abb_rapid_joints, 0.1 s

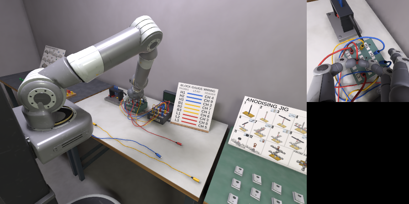R joints 28 61 42 107 -12 5 23, 656 200 90, 31 53 -79, 90 -42 7, 5, tips 0 -17 159, 30 95 176, 0 11 161, -30 95 176. Torso joints 850. Camera -100 -551 667, 70 52 -49, 61 -79 4
MoveAbsJ [28.3,61.2,42.2,107.0,-11.8,4.8,23.3], vmax, fine, tool0;
g_MoveTo 4.6;
Set_thumb [0.0,-16.8,158.8];
Set_index [30.3,95.1,176.0];
Set_middle [0.0,11.1,160.7];
Set_ring [-30.3,95.0,176.5];
Set_torso [849.6];

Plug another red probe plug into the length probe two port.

MoveAbsJ [27.3,61.1,41.3,106.9,-11.4,4.2,23.9], vmax, fine, tool0;
g_MoveTo 0.0;
Set_thumb [0.0,-1.8,149.8];
Set_index [30.3,94.8,176.1];
Set_middle [0.0,-10.9,146.7];
Set_ring [-30.3,94.9,176.6];
